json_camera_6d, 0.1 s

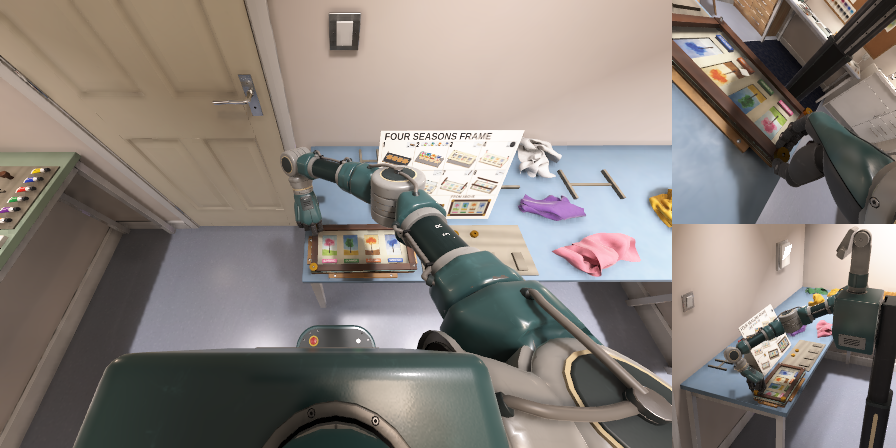R -68 4 750, 0 46 89, 25 86 -45, 16, tips 16 33 123, 23 62 125, 6 65 124, -10 40 63, -21 39 57. Base. Head 0 62. Camera 1496, 0 -47 -88
{"arm": {"position": [-0.068, 0.004, 0.750], "rotation": [0.969, -0.220, 0.115, 0.248, 0.858, -0.449], "gripper": 0.016, "thumb": [0.016, 0.033, 0.123], "index": [0.023, 0.062, 0.125], "middle": [0.006, 0.065, 0.124], "ring": [-0.010, 0.040, 0.063], "little": [-0.021, 0.039, 0.057]}, "base": [0.000, 0.000, 0.000], "head": [0.001, 1.081]}

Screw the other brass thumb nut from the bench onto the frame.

{"arm": {"position": [-0.066, 0.005, 0.750], "rotation": [0.984, 0.161, -0.077, -0.178, 0.872, -0.457], "gripper": 0.000, "thumb": [0.017, 0.054, 0.115], "index": [0.022, 0.051, 0.121], "middle": [0.006, 0.053, 0.120], "ring": [-0.010, 0.040, 0.061], "little": [-0.020, 0.040, 0.055]}, "base": [0.000, 0.000, 0.000], "head": [0.000, 1.081]}
